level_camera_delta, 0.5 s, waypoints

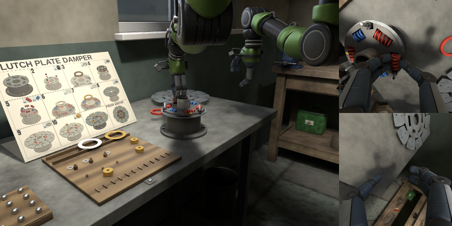R 280 199 1046, -16 79 59, -20 -61 76, 60, tips 0 -39 145, 12 38 146, -12 38 146. L 28 253 924, 4 99 -14, -29 15 95, 15, tips 0 16 146, 12 -16 147, -12 -16 147. Base. Camera 347, 0 32 95, 100 1 0

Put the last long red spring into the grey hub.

R500500500500500500501t500500499i500500500m500500500 L501502500500500500486t500493498i500507498m500506498 B500500500
